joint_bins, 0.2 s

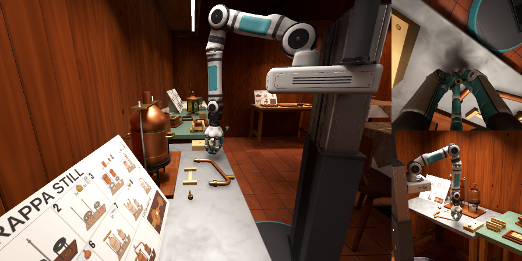R joints 13 62 120 0 -5 -102, 419 -79 45, 4 -1 -100, 1 100 -1, 15, tips 0 -9 146, 11 -4 147, 12 15 147, -12 14 146, -11 -3 147. Torso joints 842. Base. Camera 189 844 425, 33 -91 -26, -94 -34 -2

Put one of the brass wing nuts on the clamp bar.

123 103 154 126 106 115 0 128 128 128 128 128 128 128 128 128 129 129 128 128 128 128 128 128 128 128
